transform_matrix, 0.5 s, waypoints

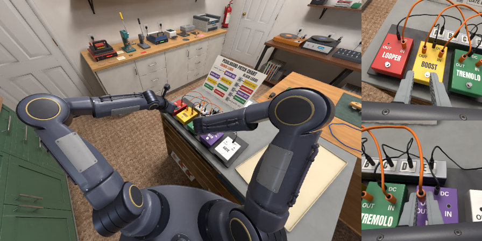R 510 -124 117, 60 -39 -70, -54 -84 1, 13. L 574 111 179, 60 -38 -71, -53 -84 0, 25. Base. Camera 50 10 687, 64 8 -77, 12 -99 0
right matrix: 0.593 -0.536 0.601 0.510 -0.371 -0.844 -0.386 -0.124 0.714 0.006 -0.700 0.117; gripper: 0.013
left matrix: 0.596 -0.535 0.599 0.574 -0.379 -0.845 -0.377 0.111 0.708 -0.002 -0.707 0.179; gripper: 0.025
base: 0.000 0.000 0.000

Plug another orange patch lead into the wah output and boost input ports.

right matrix: 0.593 -0.535 0.601 0.509 -0.371 -0.845 -0.386 -0.123 0.714 0.006 -0.700 0.101; gripper: 0.000
left matrix: 0.597 -0.535 0.599 0.574 -0.379 -0.845 -0.377 0.111 0.708 -0.001 -0.707 0.179
